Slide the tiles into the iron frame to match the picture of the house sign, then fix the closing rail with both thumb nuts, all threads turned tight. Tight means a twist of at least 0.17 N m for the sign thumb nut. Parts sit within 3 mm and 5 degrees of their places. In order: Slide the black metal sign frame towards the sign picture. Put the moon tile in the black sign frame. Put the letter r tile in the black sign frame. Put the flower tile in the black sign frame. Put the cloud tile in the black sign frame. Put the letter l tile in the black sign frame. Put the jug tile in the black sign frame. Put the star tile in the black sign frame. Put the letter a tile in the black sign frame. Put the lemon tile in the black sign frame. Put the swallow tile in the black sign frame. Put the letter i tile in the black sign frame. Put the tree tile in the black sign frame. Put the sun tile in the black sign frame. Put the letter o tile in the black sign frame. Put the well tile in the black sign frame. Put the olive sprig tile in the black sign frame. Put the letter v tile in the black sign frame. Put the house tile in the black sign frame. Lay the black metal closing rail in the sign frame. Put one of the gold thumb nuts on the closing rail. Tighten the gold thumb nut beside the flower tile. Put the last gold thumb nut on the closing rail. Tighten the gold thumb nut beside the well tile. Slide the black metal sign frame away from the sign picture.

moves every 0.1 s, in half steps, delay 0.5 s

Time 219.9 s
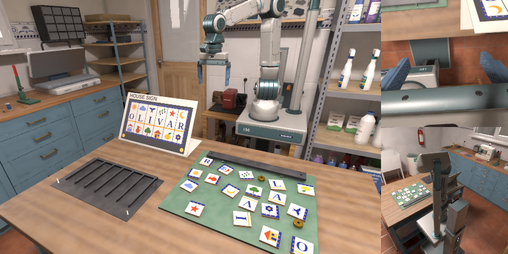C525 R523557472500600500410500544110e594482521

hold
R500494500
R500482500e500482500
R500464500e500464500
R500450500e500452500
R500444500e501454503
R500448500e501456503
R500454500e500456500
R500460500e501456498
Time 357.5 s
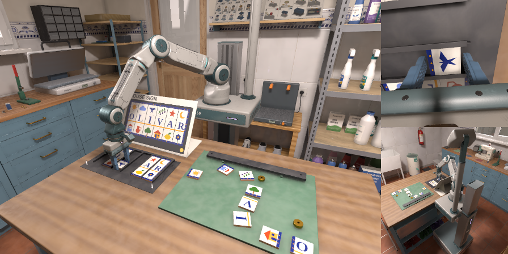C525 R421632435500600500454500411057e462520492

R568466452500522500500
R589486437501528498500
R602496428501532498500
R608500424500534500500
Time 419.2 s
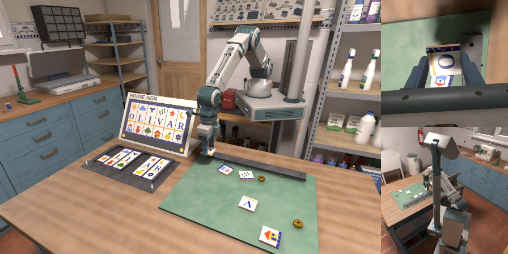C525 R514616432500600500548500587049e560513491

R532500476500492500500 B500500485
R531498478500494500500 B500500486
R531498478500494500500 B500500487
R528500479500494500500 B500500488
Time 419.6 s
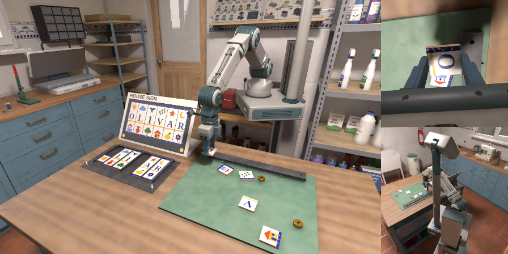C525 R515616431500600500548500588049e560513492

R526500480500494500500 B500500489
R522500483500496500500 B500500490
R521500485500496500500 B500500491
R519500486500496500500 B500500492
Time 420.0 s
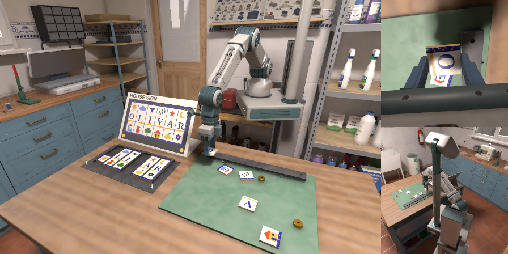C525 R516616430500600500547500588049e561514492

R519498486500496500500 B500500494
R516498487 B500500495
R513500490500498500500 B500500496
R509500493
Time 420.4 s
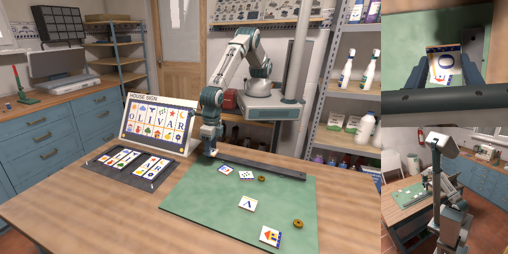C525 R517617430500600500547500588049e561514492

R509500495498496499500
R505498498498498499500 B500500499
R504498500 B501500499
R507500499 B503500498
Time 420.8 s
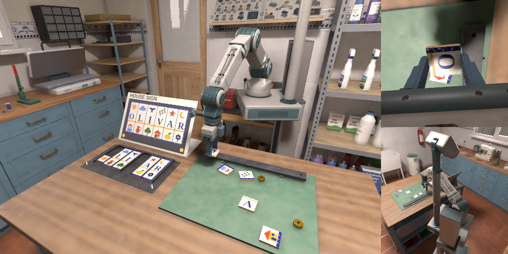C525 R518616429500600500547500589049e561515492

R514500497 B505500497
R517500496500498500500 B506500496
R522498494 B507500495
R525500493 B509500494
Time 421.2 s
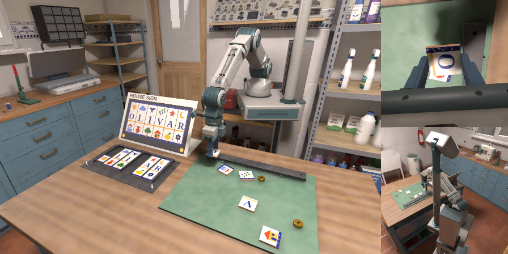C525 R518616429500600499546500589049e561514492

R530500491500498500500 B511500492
R532500490 B512500491
R538498488500498500500 B513500490
R542498487500496500500 B514500490
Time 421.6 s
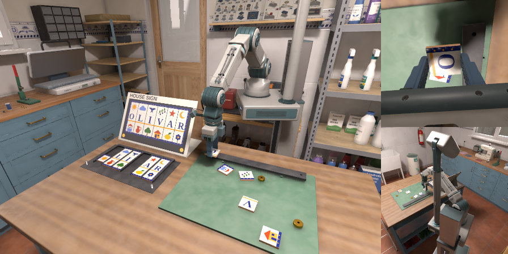C525 R518617429500600500546500589049e560514492

R547498485 B515500490
R551500482501496498500 B516500489
R553500481 B517500489
R553500481500496500500 B518500488
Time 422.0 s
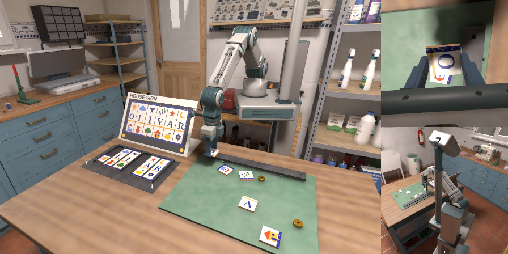C525 R517617430500600500547501588049e557512493

R553498481500496500500 B518500487
R556498480500494500500 B518500487
R558500481 B518500487
R559500479500496500500 B518500488
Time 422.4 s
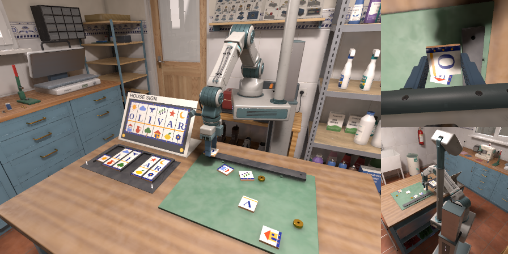C525 R517617430500600500548500588049e554511494

R559498479500494500500 B518500487
R557498478500494500500 B518500487
R556500480500496500500 B517500488
R556500480500496500500 B516500488
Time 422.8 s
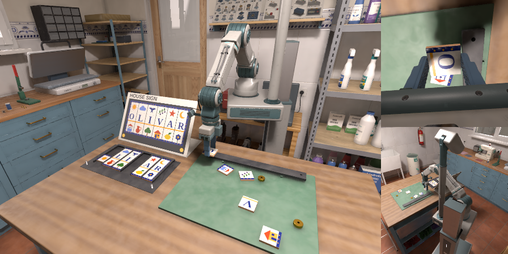C525 R516617430500600500548500588049e550510495

R554500479500496500500 B516500489
R552498480500494500500 B515500489
R546500482 B514500490
R546500484500496500500 B513500491
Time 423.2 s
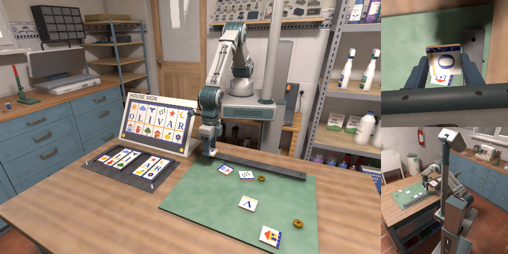C525 R516617430500600500548500588049e547509496

R543500485500496500500 B512500493
R538500486500496500500 B510500493
R533498488 B508500494
R528498490500498500500 B507500495
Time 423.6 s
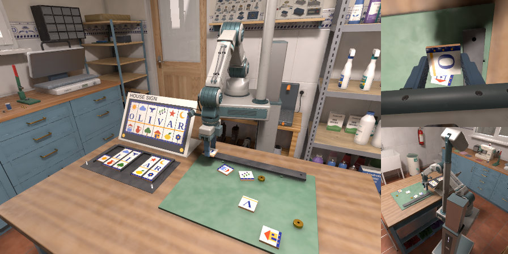C525 R516616430500600500548500588049e544509497

R523498492500496500500 B506500497
R518500492 B504500497
R513500495 B503500498
R508500497
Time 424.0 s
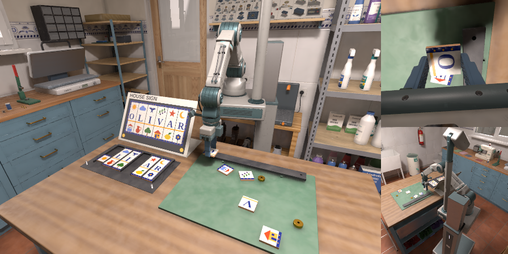C525 R517617429500600500547500588049e543509497

R505498498
R503500499500498500500 B500500502
R505500498
B500500504
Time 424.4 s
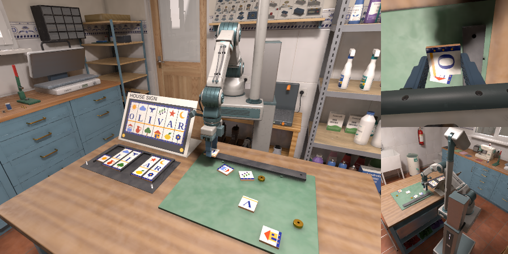C525 R517617429500600500547500589049e542509497

R500498500 B501500505
R499498502 B501500506
R497498503500502500500 B501500506
R494500504 B501500506
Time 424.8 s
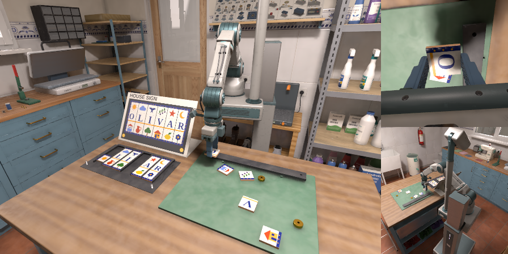C525 R518617428500600500546500589049e542509497

R491500505500502500500 B502500507
R491500505500502500500 B502500508
R491498505500504500500 B502500508
R491498505 B502500509
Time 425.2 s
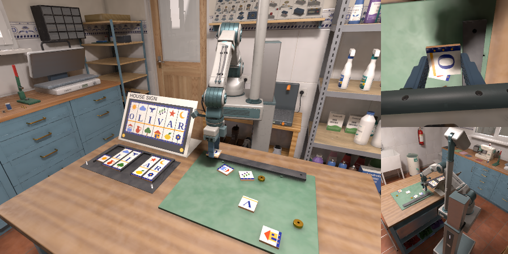C525 R520616428500600500545500589049e543509497

R489500506500504500500 B503500510
R486500507 B503500510
R486500507500504500500 B503500511
R485498509500504500500 B503500511
